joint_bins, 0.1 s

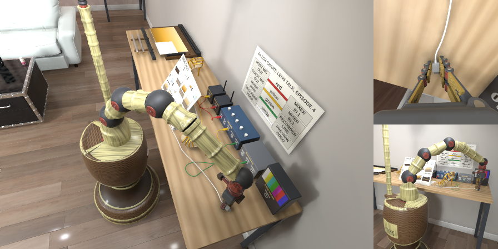R joints 39 34 20 62 1 64 13, 593 -456 881, 0 1 -100, 79 61 1, 20. Torso joints 92. Base. Camera 299 -793 1854, 12 65 -75, 99 -9 8

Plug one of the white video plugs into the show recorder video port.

127 122 130 133 128 122 123 0 128 128 128 128
